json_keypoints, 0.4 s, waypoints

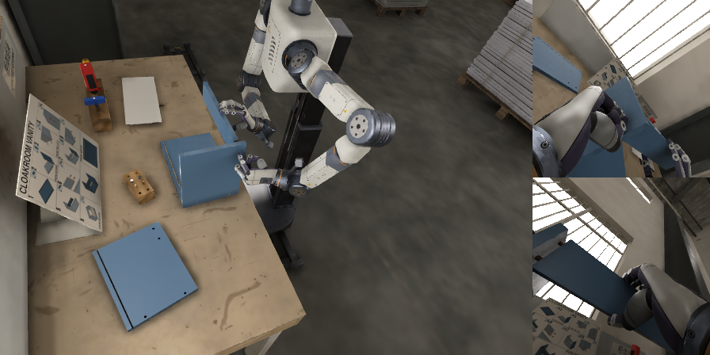R 331 205 1087, 99 17 -1, 1 2 100, 74, tips 13 5 124, 19 95 127, 2 94 125, -14 94 122, -28 91 109. L 299 383 1089, 49 -87 6, -87 -49 1, 0, tips 21 -44 80, 17 -47 124, 6 -44 75, -10 -40 66, -23 -39 60. Base. Camera 513 1099 1888, -27 -59 -76, -96 23 16
{"right": {"points": [212.8, 184.2, 1088.1, 330.8, 203.6, 1039.9, 331.3, 205.5, 1134.2], "thumb": [12.8, 5.3, 124.4], "index": [18.7, 94.8, 126.5], "middle": [2.3, 94.4, 125.3], "ring": [-13.5, 94.4, 121.9], "little": [-27.8, 91.0, 108.6]}, "left": {"points": [240.0, 487.0, 1081.9, 290.3, 377.9, 1089.1, 307.7, 387.7, 1088.9], "thumb": [21.1, -44.0, 80.2], "index": [17.4, -46.9, 124.0], "middle": [5.7, -43.9, 74.8], "ring": [-9.7, -40.4, 66.2], "little": [-22.5, -38.5, 59.7]}, "base": [0.0, 0.0, 0.000]}

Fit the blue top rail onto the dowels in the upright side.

{"right": {"points": [211.0, 186.7, 1087.9, 329.1, 206.1, 1029.2, 329.0, 210.2, 1145.2], "thumb": [14.9, -14.9, 120.7], "index": [20.1, 103.1, 124.8], "middle": [3.5, 106.4, 125.3], "ring": [-13.1, 105.1, 121.8], "little": [-28.0, 102.3, 103.6]}, "left": {"points": [240.7, 483.5, 1082.8, 289.8, 373.8, 1089.8, 307.3, 383.4, 1089.6], "thumb": [21.1, -44.1, 80.2], "index": [18.9, -38.4, 120.5], "middle": [5.7, -43.9, 74.7], "ring": [-9.7, -40.0, 66.2], "little": [-22.5, -38.5, 59.6]}, "base": [0.1, 0.0, 0.000]}
